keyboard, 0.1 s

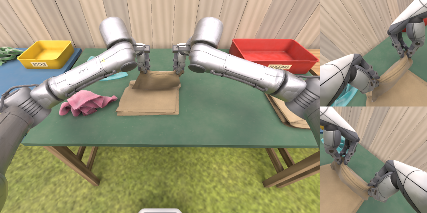R 73 382 548, -11 99 6, -21 -8 98, 1, tips 16 36 134, 25 52 135, 7 55 136, -11 52 132. L -64 383 549, 12 99 5, -22 8 -97, 0, tips 17 -41 134, 27 -55 136, 5 -59 135, -12 -51 131. Base. Head 0 49. Camera 544, 0 75 66, 100 0 0

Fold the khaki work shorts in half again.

R> f7 s10 x1 L> f6 s10
